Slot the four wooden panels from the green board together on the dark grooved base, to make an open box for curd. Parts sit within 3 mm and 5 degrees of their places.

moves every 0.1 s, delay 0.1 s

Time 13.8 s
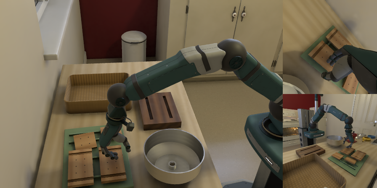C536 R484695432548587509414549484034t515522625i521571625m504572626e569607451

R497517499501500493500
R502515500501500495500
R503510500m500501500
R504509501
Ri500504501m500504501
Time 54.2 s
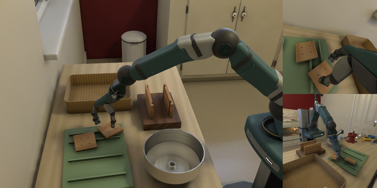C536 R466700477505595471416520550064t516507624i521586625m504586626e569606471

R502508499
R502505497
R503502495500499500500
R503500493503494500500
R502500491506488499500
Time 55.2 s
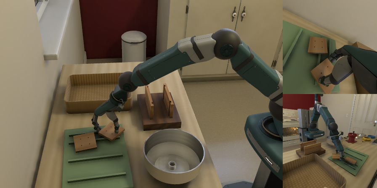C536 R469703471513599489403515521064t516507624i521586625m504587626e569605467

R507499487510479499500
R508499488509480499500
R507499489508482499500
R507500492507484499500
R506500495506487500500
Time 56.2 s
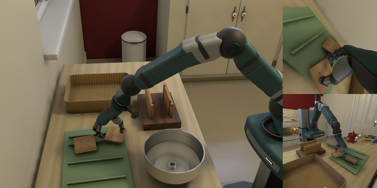C536 R474701465514598514403516483064t516507624i521586625m504587626e572603464

R525492486504490496500
R537495481505486494500
R539499480505484493500
R530501484504488494500
R518503490502493496500
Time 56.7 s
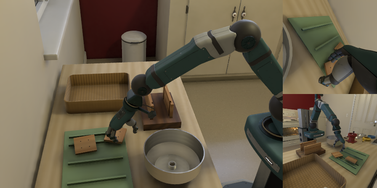C536 R490698457518595526411527463064t516507624i521586625m504587626e581594460

R508502495501496497500
R503501497
hold
hold
R499503498
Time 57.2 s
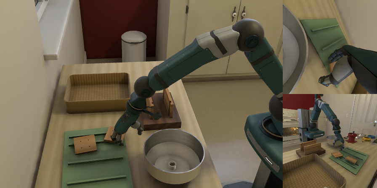C536 R493698456519594528413529460064t516507624i521586625m504587626e581594460

R497506497499501501500
R498508498
R500508501500500500500
R503505506501498500500
R505502509502496500500
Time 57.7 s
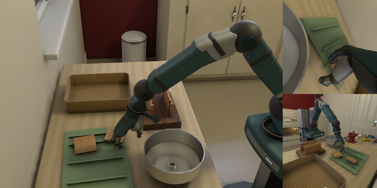C536 R492702456519594527413529461064t516507624i521586625m504587626e580595459

R507500511503494500500
R508500510503494500500
R507500509503495500500
R505500508502496500500
R502500505501497500500
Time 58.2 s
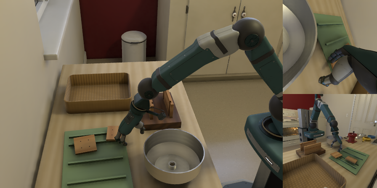C536 R495702461516593534417531454064t516507624i521586625m504587626e582594461

R501499501
R500493499
R499488498499501500500
R494488499497507500500
R489493502496512500500
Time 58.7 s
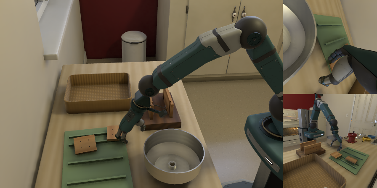C536 R495699461515593534417530454064t516507624i521586625m504587626e584593461

R491497503497509500500
R497499501
hold
hold
R496500502499502499500t500507500i500494500m500494500
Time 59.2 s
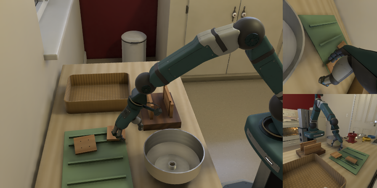C536 R493698461519594529412529462064t516507624i521586625m504587626e582593461

R491500504498505499500t500513500i500488500m500488500
R483501507497509499500t500513500i500488500m500488500
R476500510496512499500t500503500i500498500m500499499
R473501511496513498500t500512499i500493499m500496499
R472501512496514498500t499502500i500497500m500496500
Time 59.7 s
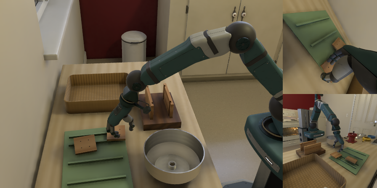C536 R483698465526595520408530475041t516520624i521575625m504577625e575599463

R472501513496514498500t500502500
R473501512496514499500t500504500i500497500m500499500
R480503509497511499500t501515497i500490498m500496499
R488505506498506500500t500499500i500501500m500499500
R495507503i500503501
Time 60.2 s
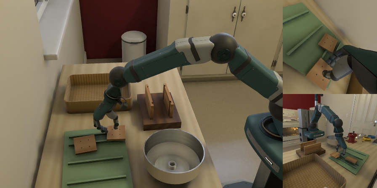C536 R472699469531595508406532492022t516531623i521566624m504570625e566608466

R498508501
R500507500500500500500m500501500
R501506499
R503504499500499499500
R505502499501497498500
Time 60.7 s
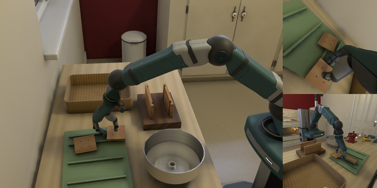C536 R472702469531595507405532493033t515523624i521571626m504571625e565611466

R507500498501495497500
R507499497501494497500
R506499497501495497500
R505500498501496498500
R503500499
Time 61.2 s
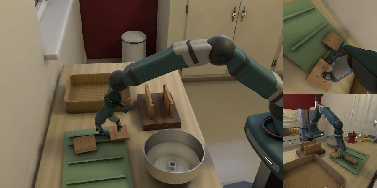C536 R475702468535593512408537486033t515523624i521571626m504571625e565610465

R502499499500500499500
R502499500
R502500500500500498500
R499500500500500495500
R497501498499500491500
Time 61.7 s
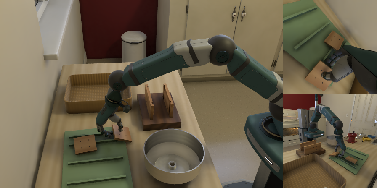C536 R476702468537592513409539485033t515523624i521571626m504571625e565610465

R497504499499501486500
R499504501499501483500
R500503501499501488500
R501501500500500495500
R501499500
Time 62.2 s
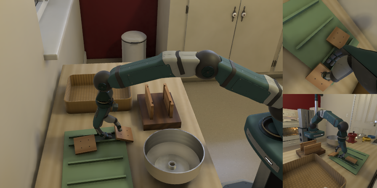C536 R476703468557582511420558486033t515523624i521571626m504571625e556624466

hold
R500501501
R506502502
R512504504
R512503504
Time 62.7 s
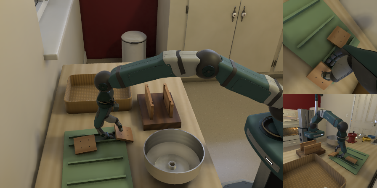C536 R478704469557582511420558485033t515523624i521571626m504571625e556623466

R509501502
hold
R502500500
Ri500501499
hold
Rt501507500i500493500
Rt501509500i501492499m500494501
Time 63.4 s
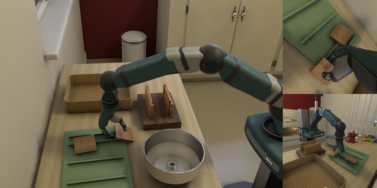C536 R481704469556582511420558485033t515523624i521571625m504571625e559619466

Ri501490498m499494501
Ri500489497
Ri499490497
R500500500i499491497m500499500
Ri499491497m500499500
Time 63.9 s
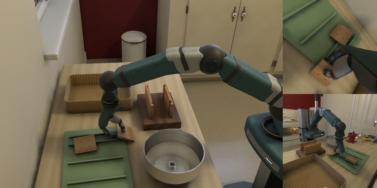C536 R481704469557582511420558485015t516531624i521556622m503566626e559619466

Ri499491497m500498500
Rt500503500i499491497m500497501
Rt500506500i499491496
Rt500510499i499490495m500498500
Rt500513498i500489494
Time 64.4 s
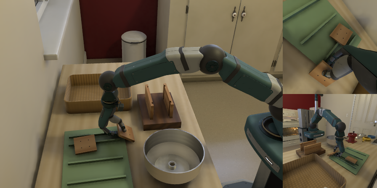C536 R481704469557582511420558485014t516528625i521551621m503563627e559619466

hold
hold
R500499500t498505498i496491496
R501496500t498508496i496490495
R502493500t498508496i496490494
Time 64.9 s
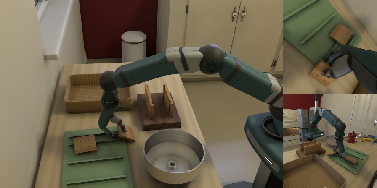C536 R481704469557581511420558486014t516527626i524549621m503562627e559619466

R504489501t500512495i497490494
R505485501t502516495i497490494
R507482501t504518496i499490494
R506480501
R505480501
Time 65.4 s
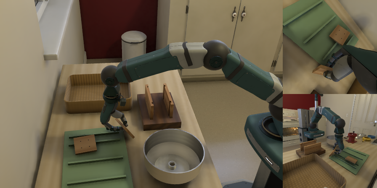C536 R483698470556582511419558486010t511528624i520545618m503562627e562614466

R503481500i501498499
R502485500i501496499
R501491500i500494498
Ri500492497
Ri500490495
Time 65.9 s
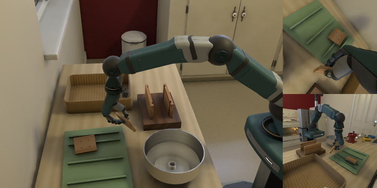C536 R485689470556582511420558485009t511531624i520548621m503562627e565610466

Ri499489494
Rm501493499
Rm501488495
Ri495491494m501489495
Rm500493496
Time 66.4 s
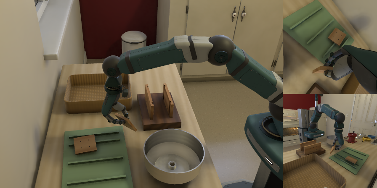C536 R485689470557582511420558485007t511531624i524545620m504560626e565611466

Rt505515496m500497499
Ri497490494m500500499
Ri498491495m500501500
hold
hold
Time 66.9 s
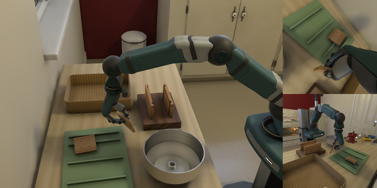C536 R485689470557582511420558485006t511530624i522545619m504557624e565611466

hold
Ri501503502m500489494
Ri501504503
Rm501491495
Rt502514496i500500501
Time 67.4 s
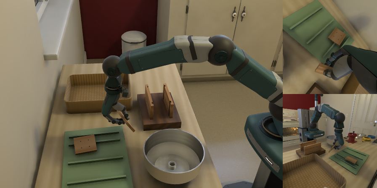C536 R485689470557582511420558485006t514532624i524552623m503553622e565611466

Ri499497500m501495498
Rt500513496i499493499
hold
hold
hold
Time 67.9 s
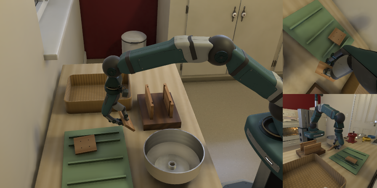C536 R485689470557582511420558485005t515533624i525552625m505554623e565611466

Ri498500499m500489493
hold
Rm501490494
Rm502493496
Rt499513496i499497499
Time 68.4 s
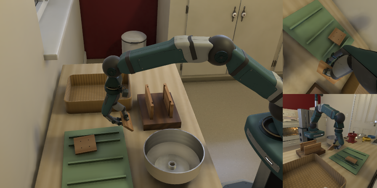C536 R485689470557582511420558485005t515533624i524555625m503551621e565611466

hold
hold
hold
hold
R501493502500502500500t499508498i499498499m500496498
R502485506500504501500
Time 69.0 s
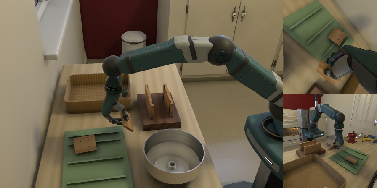C536 R485688470557582511419558486006t515533624i524555625m505552621e565610466

R508476517500512504500
R515470529500522506500
R523467543499532508500
R528469553499538510500t500506499m500497499
R532473557498542511500
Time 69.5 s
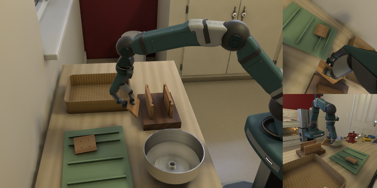C536 R493674487545588486415547523006t515532624i524555625m504552621e580596473

R533476558497543512500
R534480560497544513500
R535484561497544513500
R535489559496543514500
R533494555496540514500
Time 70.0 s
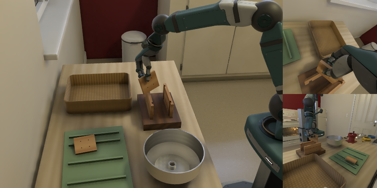C536 R509664516500592460449534579006t515532625i524555625m504552622e603584477

R527504545497531511500
R520513533498522508500
R512516520499512505500
R506512510500505502500
R502507504
